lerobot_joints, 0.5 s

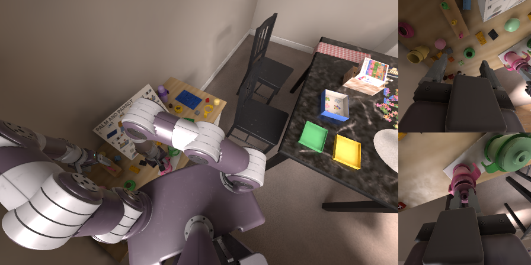R joints -53 58 7 101 0 21 23, 278 101 148, -8 -11 -99, 49 -87 5, 20. L joints 36 8 57 88 1 26 -36, 330 384 245, 0 -1 -100, 0 -100 1, 80. Torso joints 832. Base. Camera 3 -18 939, 44 -15 -89, -32 -95 0
{"right_j1.pos": -52.9, "right_j2.pos": 58.0, "right_j3.pos": 7.1, "right_j4.pos": 101.3, "right_j5.pos": 0.4, "right_j6.pos": 21.3, "right_j7.pos": 23.2, "right_grip.pos": 21, "left_j1.pos": 35.9, "left_j2.pos": 8.3, "left_j3.pos": 57.1, "left_j4.pos": 88.5, "left_j5.pos": 0.6, "left_j6.pos": 26.4, "left_j7.pos": -36.3, "left_grip.pos": 85, "t1.pos": 832.1, "forward.pos": 0.0, "left.pos": 0.0, "turn_left.pos": 0.0}

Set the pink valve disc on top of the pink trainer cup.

{"right_j1.pos": -52.8, "right_j2.pos": 61.8, "right_j3.pos": 5.2, "right_j4.pos": 95.7, "right_j5.pos": 0.8, "right_j6.pos": 29.5, "right_j7.pos": 22.6, "right_grip.pos": 0, "left_j1.pos": 35.9, "left_j2.pos": 8.3, "left_j3.pos": 57.1, "left_j4.pos": 88.5, "left_j5.pos": 0.7, "left_j6.pos": 26.4, "left_j7.pos": -36.3, "left_grip.pos": 85, "t1.pos": 832.1, "forward.pos": 0.0, "left.pos": 0.0, "turn_left.pos": 0.0}
